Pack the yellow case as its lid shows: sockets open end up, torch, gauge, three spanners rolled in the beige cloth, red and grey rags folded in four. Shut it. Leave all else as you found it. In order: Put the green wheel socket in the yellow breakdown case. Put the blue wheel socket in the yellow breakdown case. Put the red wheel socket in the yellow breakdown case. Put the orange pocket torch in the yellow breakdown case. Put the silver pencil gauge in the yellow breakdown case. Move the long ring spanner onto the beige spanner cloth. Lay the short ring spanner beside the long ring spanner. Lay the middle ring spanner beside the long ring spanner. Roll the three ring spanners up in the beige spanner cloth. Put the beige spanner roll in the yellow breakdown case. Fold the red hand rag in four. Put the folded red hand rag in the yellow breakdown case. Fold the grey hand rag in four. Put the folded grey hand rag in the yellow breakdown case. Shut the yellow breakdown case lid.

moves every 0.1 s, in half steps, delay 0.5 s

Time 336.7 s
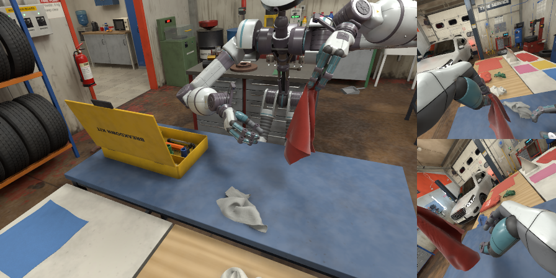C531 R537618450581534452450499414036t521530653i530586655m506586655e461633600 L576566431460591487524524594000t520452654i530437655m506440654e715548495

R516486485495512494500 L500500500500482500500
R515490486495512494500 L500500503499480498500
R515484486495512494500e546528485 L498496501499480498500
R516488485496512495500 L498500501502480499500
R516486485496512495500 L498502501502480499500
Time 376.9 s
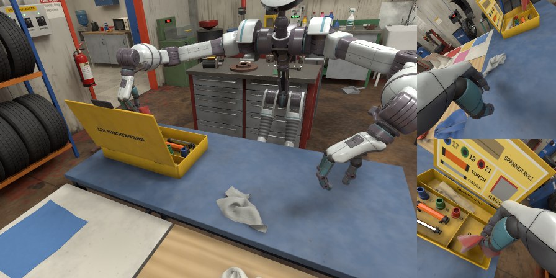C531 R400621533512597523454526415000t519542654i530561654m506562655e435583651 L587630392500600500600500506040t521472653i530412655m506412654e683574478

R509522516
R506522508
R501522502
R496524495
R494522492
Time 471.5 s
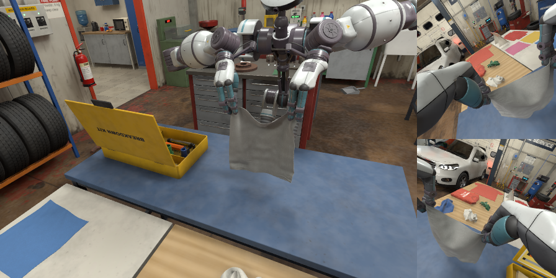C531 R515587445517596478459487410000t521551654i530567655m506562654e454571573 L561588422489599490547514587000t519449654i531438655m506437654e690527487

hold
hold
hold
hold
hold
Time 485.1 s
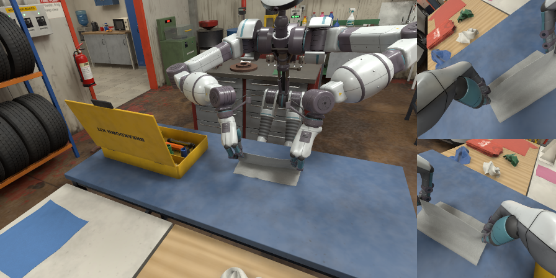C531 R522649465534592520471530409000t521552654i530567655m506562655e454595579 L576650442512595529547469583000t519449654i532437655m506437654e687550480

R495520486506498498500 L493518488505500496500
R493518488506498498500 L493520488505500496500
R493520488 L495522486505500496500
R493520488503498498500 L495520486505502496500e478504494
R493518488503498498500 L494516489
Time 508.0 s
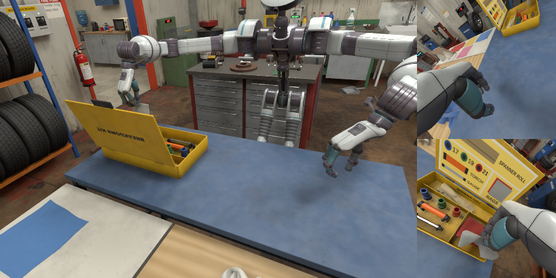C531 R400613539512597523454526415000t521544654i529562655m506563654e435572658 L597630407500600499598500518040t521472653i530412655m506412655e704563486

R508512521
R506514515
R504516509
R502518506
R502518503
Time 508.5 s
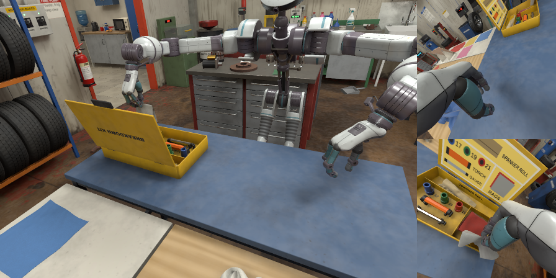C531 R403616544512597523454526415000t521544654i529562655m506563654e436571664 L597630407500600499598500518040t521472653i530412655m506412655e704563486

R502518503
R501516502
R500512503
R501508502
hold
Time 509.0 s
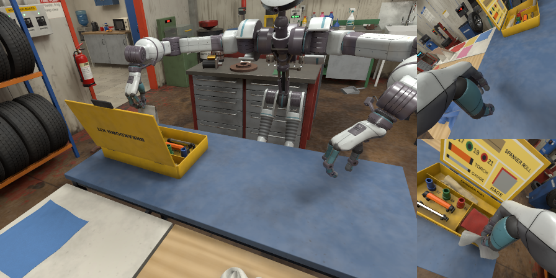C531 R404620548512597523454526415000t521544654i529562655m506563654e437571668 L597630407500600499598500518040t521472653i530412655m506412655e704563486

R500502500
hold
hold
hold
hold
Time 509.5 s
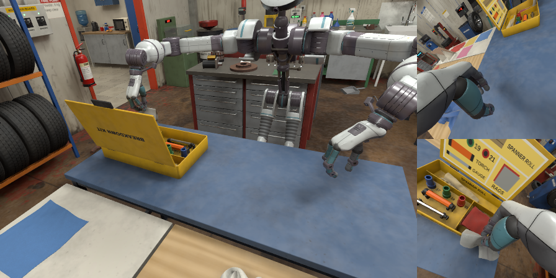C531 R404624549512597523454526415000t521544654i529562655m506563654e437571669 L597630407500600499598500518040t521472653i530412655m506412655e704563486

hold
hold
hold
hold
R499502498
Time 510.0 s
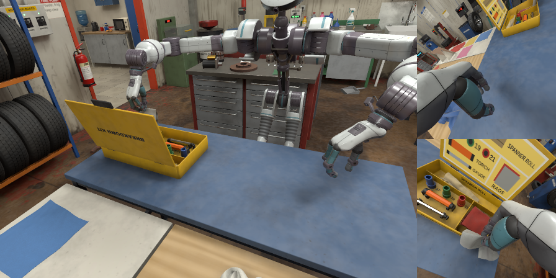C531 R404624549512597523454526415000t521544654i529562655m506563654e437571669 L597630407500600499598500518040t521472653i530412655m506412655e704563486

R498504494
R496508491
R493510488
R492512486
R492512483
R491510482
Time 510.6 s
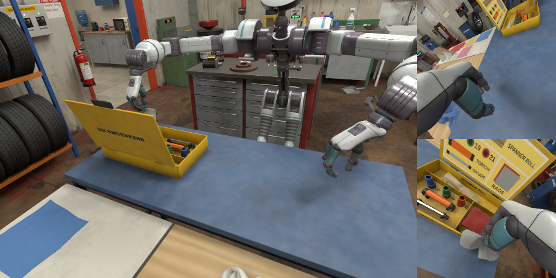C531 R404624548512597523454526415000t521544654i529562655m506563654e437572668 L597630407500600499598500518040t521472653i530412655m506412655e704563486

R489506478
R489506476
R489506476e496500478
R489506478
R489504478
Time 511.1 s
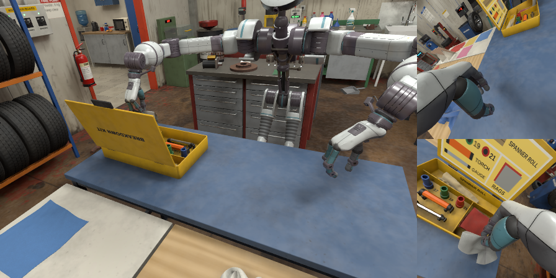C531 R402627545512597523454526415000t521544654i529562655m506563654e436573665 L597630407501600499598500518040t521472653i530412655m506412655e704563486

R489506478
R489508478
R489508478
R490506480
R492504483
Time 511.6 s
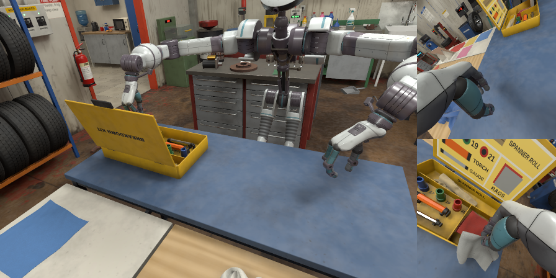C531 R400628539512597523454526415000t521544654i529562655m506563654e435574659 L597630407501600499598500518040t521472653i530412655m506412655e704563486

R494502489
hold
R500500500
hold
hold
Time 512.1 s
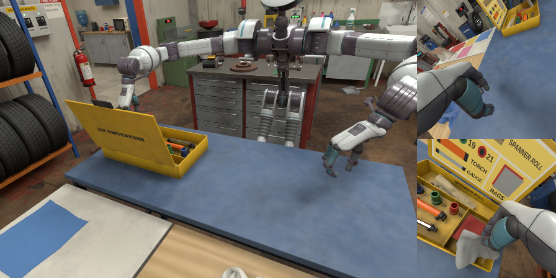C531 R397630534512597523454526415000t521544654i529562655m506563654e435576653 L597630407501600499598500518040t521472653i530412655m506412655e704563486

hold
hold
hold
hold
R500504500
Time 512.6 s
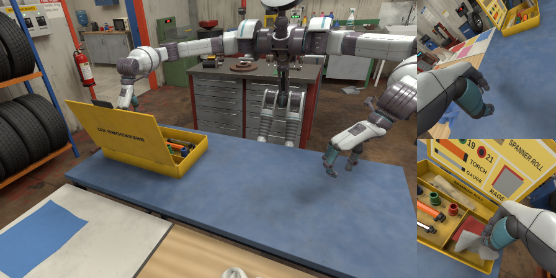C531 R397630533512597523454526415000t521544654i529562655m506563654e434576651 L597630407500600499598500518040t521472653i530412655m506412655e704563486

R500508500
R500514500
R500520500
R502524499
R500524497502500499500
R498522494
R497522490503500498500
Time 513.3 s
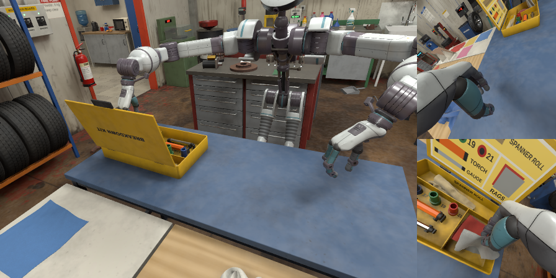C531 R397631533512597523454526415000t521544654i529562655m506563654e434576651 L597630407500600499598500518040t521472653i530412655m506412655e704563486

R496522488505500496500
R495522486505500496500
R492522486506500498500
R495522484506500498500
R495520484506500498500
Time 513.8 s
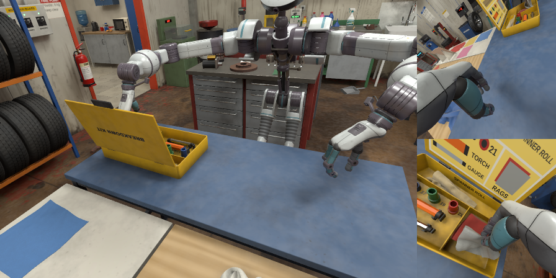C531 R396637532513596524454527415000t521544654i529562655m506563654e435578650 L597630407500600499598500518040t521472653i530412655m506412655e704563486

R494520485506500498500
R494520485506500498500
R492520486508500497500e501502464
R495518486506500495500
R493516488506500495500
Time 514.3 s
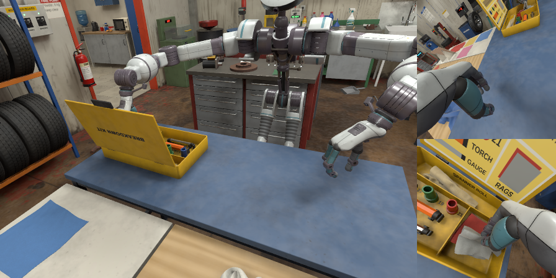C531 R395642529516595529455533417000t521544654i529562655m506563654e434581643 L597630407501600499598500518040t521472653i530412655m506412655e704563486

R494516489508500497500
R494512489508500497500
R496510491
R496506495503500500500
hold
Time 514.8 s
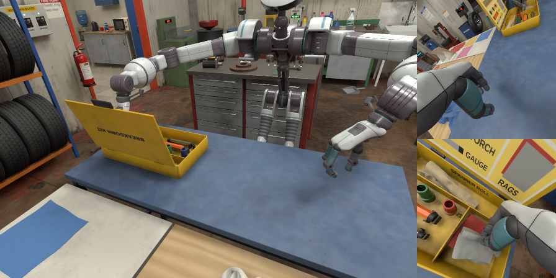C531 R394647525519592534456539419000t521544654i529562655m506563654e435582635 L597630407501600499598500518040t521472653i530412655m506412655e704563486

R502500499
hold
hold
hold
hold
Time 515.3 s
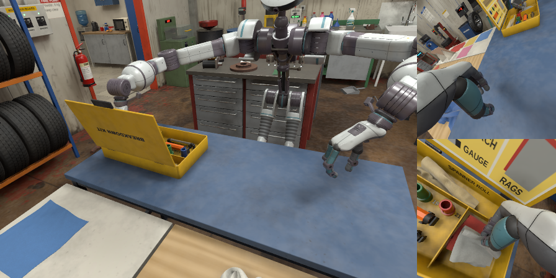C531 R392650523521590538457544421000t521544654i529562655m506563654e435584628 L597630407501600499598500518040t521472653i530412655m506412655e704563486

R499500498502500499500
R499498498
R498496494503500498500
R497496492503500498500
R496496488505500496500
R496496488506500498500
R496496488506500498500
R494494489
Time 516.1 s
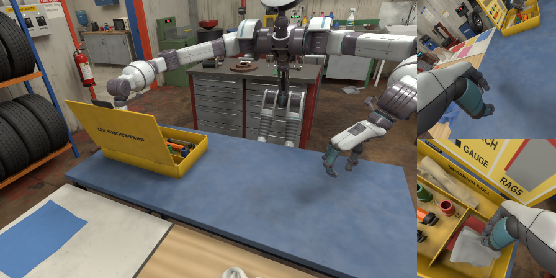C531 R393650523521590539457544421000t521544654i529562655m506563654e435584626 L597630407500600499598500518040t521472653i530412655m506412655e704563486

R496494488503500498500
R496494491503500498500
R498498494504500499500
R499500496
R499500496
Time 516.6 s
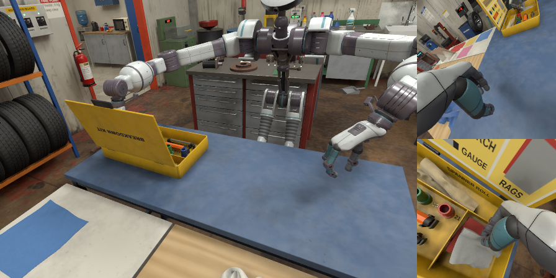C531 R392649520524587543458549423000t521544654i529562655m506563654e436583619 L597630407501600499598500518040t521472653i530412655m506412655e704563486

hold
hold
hold
hold
hold
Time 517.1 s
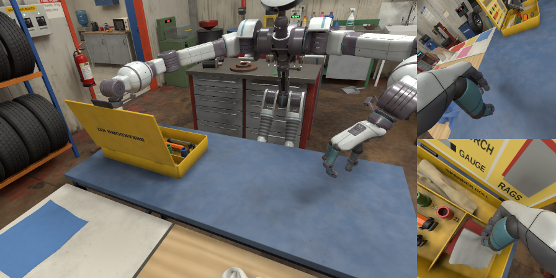C531 R391648518525586545459551425000t521544654i529562655m506563654e437583615 L597630407501600499598500518040t521472653i530412655m506412655e704563486

R499500498
R498500497
R498498494
R497498492
R497498492
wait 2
R499500498
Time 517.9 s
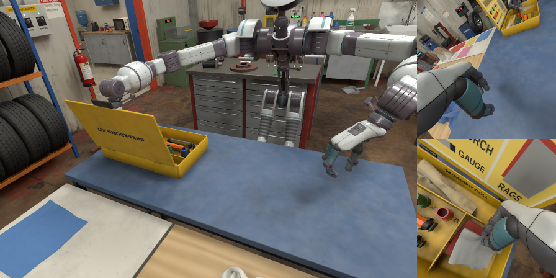C531 R391648518524586545459551425000t521544654i529562655m506563654e437583615 L597630407500600499598500518040t521472653i530412655m506412655e704563486

hold
hold
hold
R500498500
R500496500t502514495i500493497m500500498
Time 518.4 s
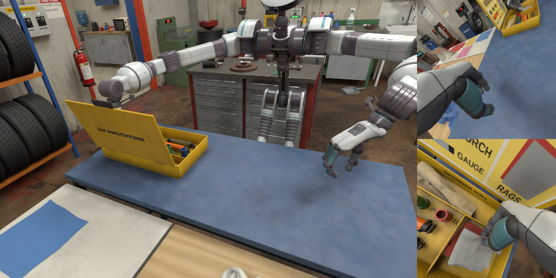C531 R390647517524586545459551425000t521544654i529562655m506563654e438583613 L597630407500600499598500518040t521472653i530412655m506412655e704563486

R500492500t501503498i500506500m500509500
R500490500t501494500i500514501m500512500
R500488500t501492500i500516501m500514501
R500488500i500513500
R499490498i500504499m500504500
R499490498t500499500
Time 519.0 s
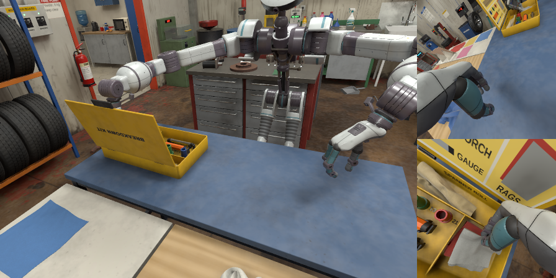C531 R390647517524586545459551425000t521545653i530564655m506565654e438583613 L597630407500600499598500518040t521472653i530412655m506412655e704563486

hold
R500494500
hold
hold
hold
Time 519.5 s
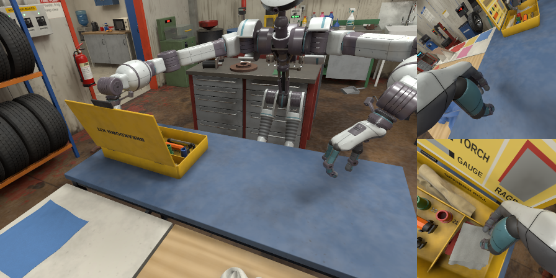C531 R390644517524586545459551425021t522538653i530579655m506578654e438582613 L597630407500600499598500518040t521472653i530412655m506412655e704563486

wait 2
R498494501498498501500t500496500i500504500m500504500
R497484502494498502500t500493500i500507500m500508500
R492468503489498506500
R489458506485498506500e490482540
R486450508482498509500e489478553
R484448509480498510500
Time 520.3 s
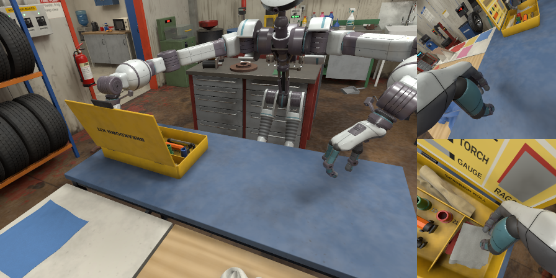C531 R390643516524586545459551425021t522537653i530578655m506578654e438582613 L597630407500600499598500518040t521472653i530412655m506412655e704563486

R486450508480498510500
R486454505482498509500
R491466504486498505500
R494478502491498504500
R496492501
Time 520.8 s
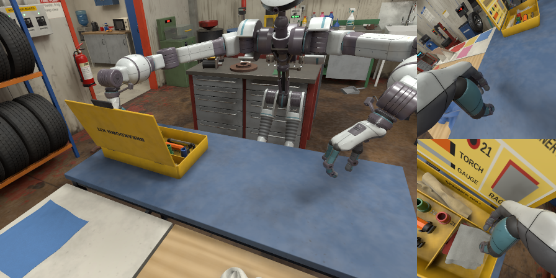C531 R387634517518592535458539418035t521531653i530585655m506586654e435578623 L597630407500600499598500518040t521472653i530412655m506412655e704563486

hold
R500500500
hold
hold
hold
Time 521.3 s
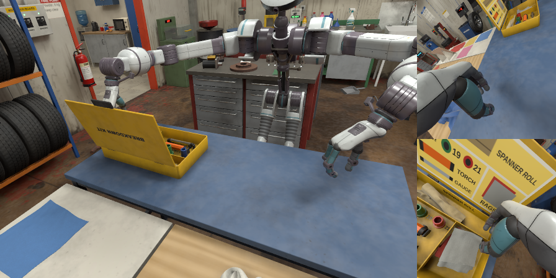C531 R384625518511597523457526413035t521531653i530585655m506586654e434576631 L597630407500600499598500518040t521472653i530412655m506412655e704563486

R502506503t500504500i500496500m500497500
R505512506t500506500i500495500m500496500
R508522514500502500500i500495500m500496500
R511528522t500504500i500495500m500496500
R512534526500502500500t500504500i500495500m500496500
R515536526i500495500m500496500
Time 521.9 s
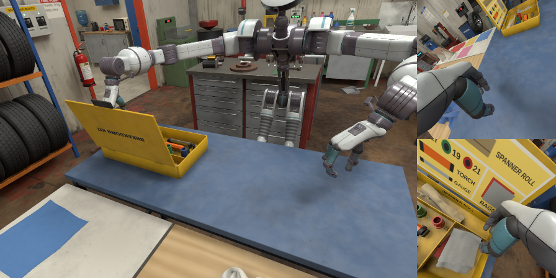C531 R384625518511597523457526413034t522531653i530585655m506586654e434576631 L597630407500600499598500518040t521472653i530412655m506412655e704563486

R515538526499502498500t500504500i500494500m500496500
R515538526t500504500i500494500m500496500
R515536526500502500500t500504500i500495500m500496500
R515536526500502500500t499504500m500496500
R516536525t499504500i500498500m500496500
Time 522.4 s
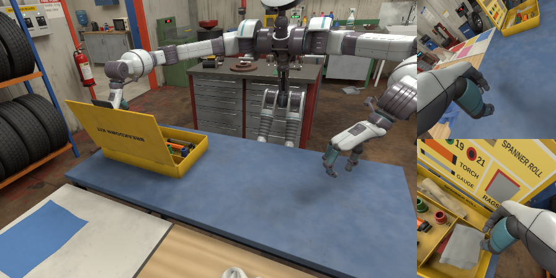C531 R387631522511597523456526414020t522538653i530577655m506580654e434578636 L597630407500600499598500518040t521472653i530412655m506412655e704563486

R513536525m500496500e501498529
R511536522500502500500t500502499i500498499m499500500
R512534519t501505498i500496498m500499499
R508534514t500499500i500501500m500501500
R506530508t500502500i500499500m500499500
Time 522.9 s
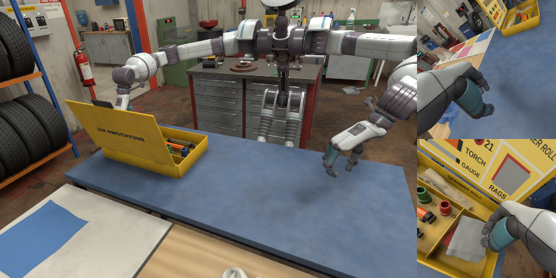C531 R390641529512597523455526415008t521544653i530570655m506574654e434580645 L597630407500600499598500518040t521472653i530412655m506412655e704563486

R502528503t501506499i500497499m500498500
R502528503t501510497i500493498m500496499
R502526503i500495498
R504524502t499496501i500503501m500500501
R501520502
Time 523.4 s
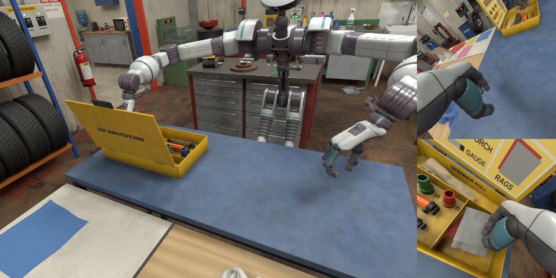C531 R393650534512597522454525415003t521547652i530568654m506572654e435581651 L597630407500600499598500518040t521472653i530412655m506412655e704563486

R500516500i500503501
R500514500
R500512500
R500510500
R500508500i500502501
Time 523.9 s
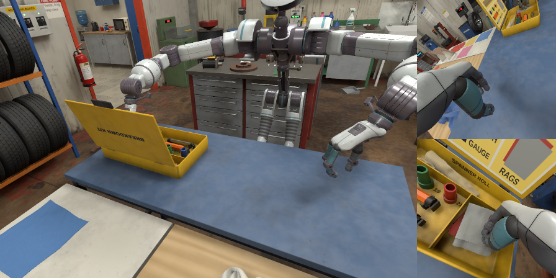C531 R394656535512597523454526415000t521550652i530567654m506569654e435582652 L597630407500600499598500518040t521472653i530412655m506412655e704563486

R500508500i500503501
hold
Ri500504501m500502501
hold
Ri500505501
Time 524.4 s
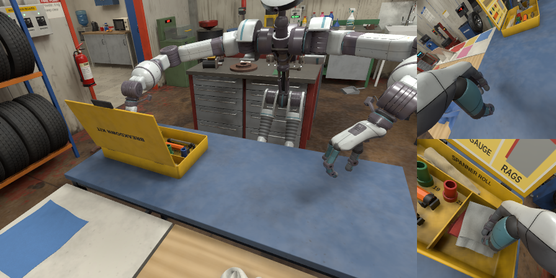C531 R394659535512597522454525415000t521547653i530567654m506569654e435583651 L597630407500600499598500518040t521472653i530412655m506412655e704563486

Rm500503502
R500504503i501505502
Ri501505502
R501504504
R503504508m499503501
R504504509i500504501
R504506509
R506506511
R504506512i500501500
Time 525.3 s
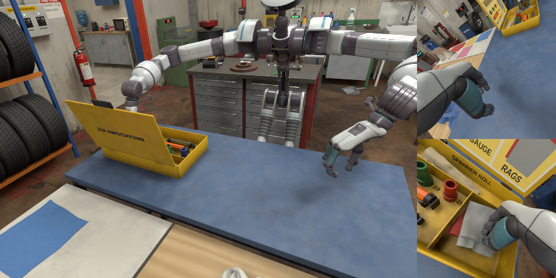C531 R394659535512597522454525415002t521547653i530569655m506569655e435583652 L597630407500600499598500518040t521472653i530412655m506412655e704563486

R505506514
R504508512i500499500m500499500
R504508512i500498500m501499500
R504506509
R503506508i499498500m501499500
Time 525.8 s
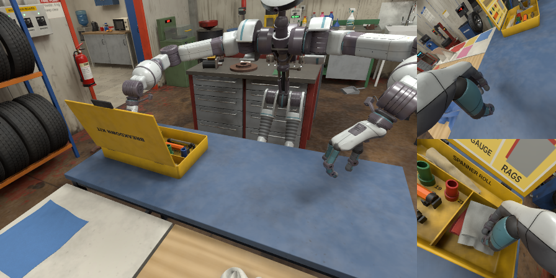C531 R395658536512597522454525415005t521547653i530572655m505571655e435583654 L597630407500600499598500518040t521472653i530412655m506412655e704563486

Ri499498500
Ri500498499
R500506503502500499500
hold
Rm499500500
